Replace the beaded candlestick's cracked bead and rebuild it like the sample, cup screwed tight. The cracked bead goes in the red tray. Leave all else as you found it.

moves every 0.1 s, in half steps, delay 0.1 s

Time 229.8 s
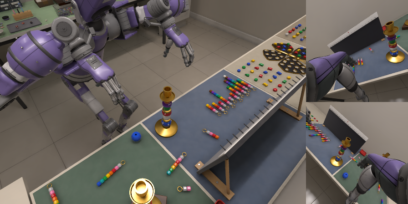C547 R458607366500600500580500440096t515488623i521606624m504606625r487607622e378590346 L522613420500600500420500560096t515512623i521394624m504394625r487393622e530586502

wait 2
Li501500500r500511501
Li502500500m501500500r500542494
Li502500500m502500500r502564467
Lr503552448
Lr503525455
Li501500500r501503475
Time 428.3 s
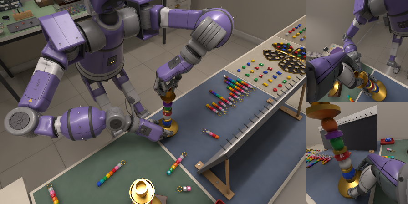C547 R506658361547570553575499434041t518508624i516585625m506543573r490541564e391618340 L510607365500600500598500520018t518470624i524439625m505436625r490457556e557579433

L498500499500498500500t497474490i498511496m500513494e500492500
L498500499500496500500t498491498i499504499m500505499e502492507
L498500499500494500500t500501500i500499500m500499500
L500500497500494500500t500501500i500498500
L501500498500494500500t500501500i500498500m500498500
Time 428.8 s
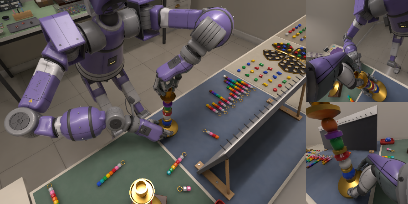C547 R506658361547570553575499434041t518508624i516585625m506543573r490541564e391618340 L509607365500600499597500522021t519473625i524438625m505435626r490457556e557578434

L501500498500490500500t499501500i500497500m500497500
L501502498502474501500t499504499i500494500m500494500r500501502
L501502498502454501500t497506499i500493500m501494500r500501505
L502500501501428498500t497505499i500494500r500501505e520478554
L502500501500410500500t497502500r500501505
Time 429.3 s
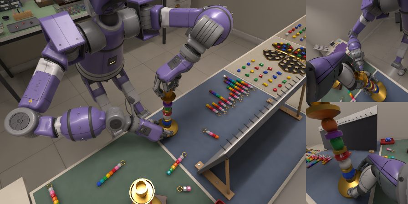C547 R506658361547570553575499434041t518508624i516585625m506543573r490541564e391618340 L509607365500600500591500541031t518477624i524432625m505430626r490458558e559578437

L500500500499418502500r500501505e510462550
L498500499499440502500r500501505
L500498497500468500500t500499500
L501500498500488500500
hold
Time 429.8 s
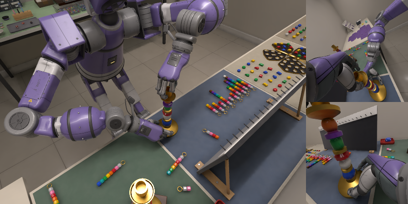C547 R506658361547570553575499434041t518508624i516585625m506543573r490541564e391618340 L509607365500600500551500586036t515479624i524429625m506428626r490460566e561570448

hold
Lt500498500i500502500m500504499
L503500500500502500500t500496500i500504500m500506499
Lt500496500
L501502498500504500500t500496500i500504500m500504500
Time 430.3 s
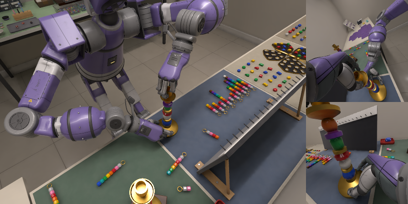C547 R506658361547570553575499434041t518508624i516585625m506543573r490541564e391618340 L510607365500600500552500586028t515475624i524432625m506432625r490460566e561570448

L500502500t500497500i500504500m500499500
Lt500497500i500504500
L502500501500502500500t500497500i500504500
L501500498500506500500t500496500i500499500
L501502498502516501500t500501500i499500500
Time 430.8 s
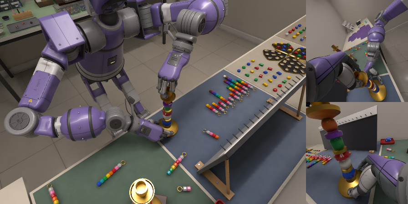C547 R506658361547570553575499434041t518508624i516585625m506543573r490541564e391618340 L509607365500600499555500584024t515472624i524435625m506431625r490460566e561570448

L501502498502526501500t500491498i499506499m500505499r500500499
L501500498500530500500t501484495i499509497m500508497r500500497
L501500498500530500500i499508498
L501500498500530500500t500481494i499509497m500508497r500500497
L501500498500532500500t500479493i498510497m500509497r500500497e496510485
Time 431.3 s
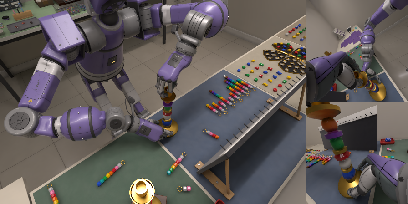C547 R506658361547570553575499434041t518508624i516585625m506543573r490541564e391618340 L509607365500600500572500569020t517470624i524437625m506434624r490459563e561574445

L501500498500532500500t499475491i498512496m500510496
L500500497500530500500t499472488i498514495m500512495r500500497
L500500497500530500500t498470487i498516495m500513495
L498500499500532500500t498468485i497516494m500514494r500499497
L498500499500532500500t497469486
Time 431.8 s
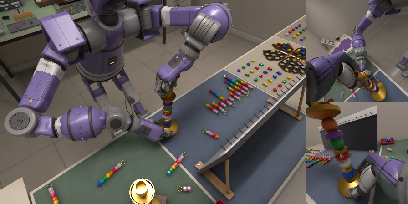C547 R506658361547570553575499434041t518508624i516585625m506543573r490541564e391618340 L510607365500600500590500543018t519469624i524438625m506434624r490459559e559577439

L498500499500530500500r500499498e489500474
L498500499500522500500
L500500497500516500500r500499499
L498500499500512500500
L498500499500512500500t496469486
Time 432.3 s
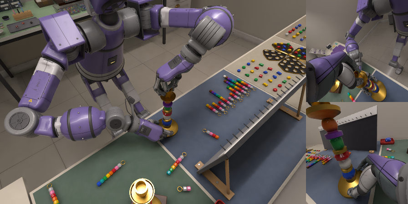C547 R506658361547570553575499434041t518508624i516585625m506543573r490541564e391618340 L510607365500600500597500526018t519469624i523437625m506435624r490458556e558578435

L498500499500510500500
L498500499500510500500
Lt495469486r500499499
hold
hold
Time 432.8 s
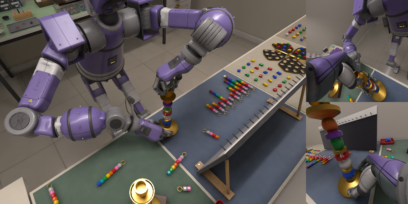C547 R506658361547570553575499434041t518508624i516585625m506543573r490541564e391618340 L510607365500600499598500520018t519469624i523438625m506435624r490457556e557578433

R499510502t497500500i499501500r500500501 L497500498500496500500t496483494i499508497m500507497
R499506502t497498500i499504500m500500501 L498500496500494500500t501500500i500501500m500501500r500501501
Rt497495500i499506500r500500502 Lt500501500i500499500m500499500
Rt498494500i499507500m500500502 L498500499500498500500t500501500i500498500m500498500
Rt498495500i499506500 Lt499500500i500498500m500497500
R497502498t498497500 L500498500t499501499i500497500m500497500
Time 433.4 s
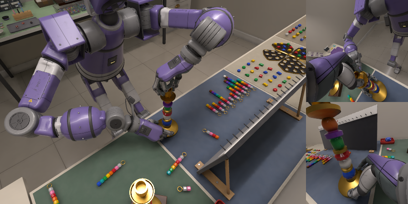C547 R506658361547571553575499434049t516503625i516590625m506543574r490541566e391618340 L509607365500600499597500523023t520473624i523436625m505433624r490457556e557578434

R488486489t499499500i499503500 L501482498t497509499i500491500m500491500r500501503
R478466476 L502462501t495516500i500486501m501486501r500501505
R458448462i499499500 L509438512t496518500i500484500m501484501r500501505e497466508
R440440456i500498500 L520428527t498511501i500488500m501490501r500501506e501462516
R429434465 L536442549t499504500m500497500r500501505e513472539
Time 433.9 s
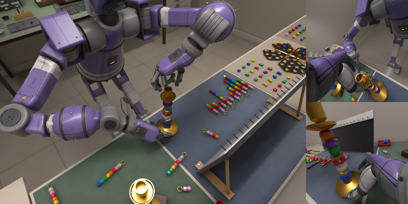C547 R500651355546571553575500434052t515501625i515593625m506543575r490541566e382608339 L511597366500600499597500523056t516489624i523420626m506417625r490459561e557572435

R423434476 L549458568
R437448488 L554470575
R453464493 L555472573503500500500
R477482498 L543480556503500500500
L527486537
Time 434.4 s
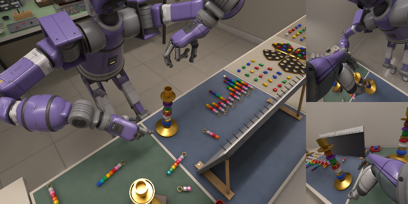C547 R484637350546571553575500434051t515501625i515592625m506543575r490541566e368597345 L524587384500600499597500523060t515491624i523416625m506416625r490460566e562571451

L514494518
hold
hold
hold
L500500500
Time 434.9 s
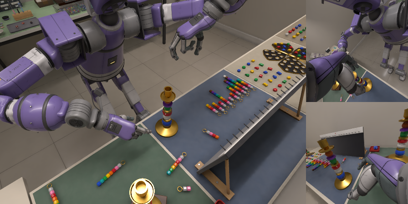C547 R483637350546571553576500434051t515501625i515592625m506543575r490541566e368597345 L526586388500600500597500523060t515491624i523416625m506416625r490460566e563572453

hold
hold
hold
hold
hold
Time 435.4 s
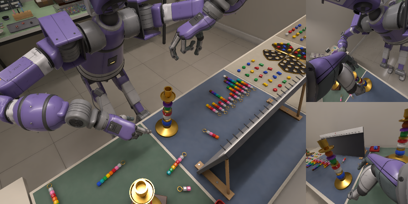C547 R484637350546571553576500434051t515501625i515592625m506543575r490541566e368597345 L526586388500600500597500523060t515491624i523416625m506416625r490460566e563571453

hold
hold
hold
hold
hold
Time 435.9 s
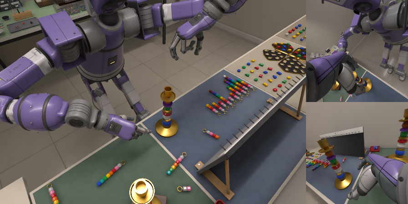C547 R484637350546571553576500434051t515501625i515592625m506543575r490541566e368597345 L526586388500600500597500523060t515491624i523416625m506416625r490460566e563571453

done
